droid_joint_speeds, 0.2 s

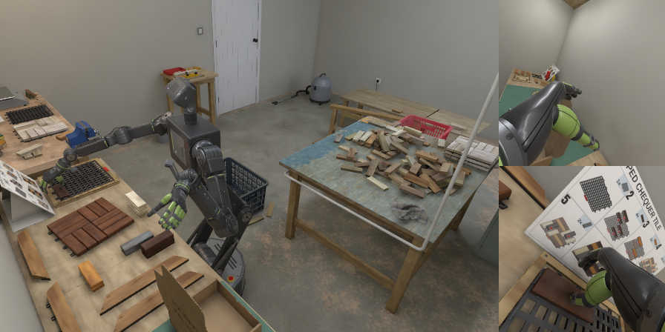R joints 62 42 -62 42 74 -34 -17, 682 -445 63, 17 -13 -98, 98 16 15, 55, tips 15 12 124, 24 82 126, 6 83 125, -10 40 66, -21 39 59. L joints 9 42 33 143 0 -91 90, 389 502 413, 92 20 -34, 8 -94 -34, 96, tips 15 12 123, 21 -106 124, 4 -106 125, -13 -107 122, -28 -104 102. Torso joints 462. Base. Camera 589 1326 1126, -48 -69 -54, -83 56 1

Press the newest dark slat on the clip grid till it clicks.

[0.03, 0.46, -0.12, 1.25, -0.68, -0.36, 1.05, 0.38, -0.004, -0.005, -0.001, 0.000, 0.000, 0.000, 0.000, 0.000, 0.000, 0.000, 0.000, 0.000, 0.000, 0.000, 0.000, -0.04, -0.02, 0.08, 0.00, 0.04, 0.03, -0.02, 0.00, 0.000, 0.000, 0.000, 0.000, 0.000, 0.000, 0.000, 0.000, 0.000, 0.000, 0.000, 0.000, 0.000, 0.000, 0.000, 0.001, 0.000, 0.000, 0.00]
